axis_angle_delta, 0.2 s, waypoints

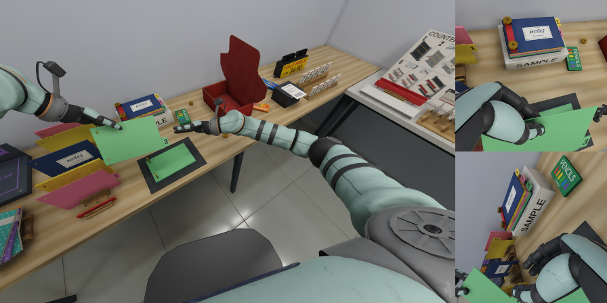R 530 41 149, -20 95 23, 64 30 -71, 24, tips 13 21 105, 18 57 105, 4 57 105. L 517 200 207, -24 -79 -57, -64 -31 70, 0, tips 13 -35 104, 18 -44 105, 4 -45 105. Base. Camera 141 -19 544, 54 -17 -82, -25 -97 4

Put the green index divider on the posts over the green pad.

right position: 0.0 0.0 0.0; thumb: 0.0 0.0 0.0; index: 0.0 0.0 0.0; middle: 0.0 0.0 0.0
left position: 0.0 0.1 0.1; rotation: -0.51 -0.27 0.82 3.7; thumb: 0.3 -1.2 -0.5; index: -0.2 0.8 -0.4; middle: -0.1 0.3 -0.2
base: 0.0 0.0 0.0
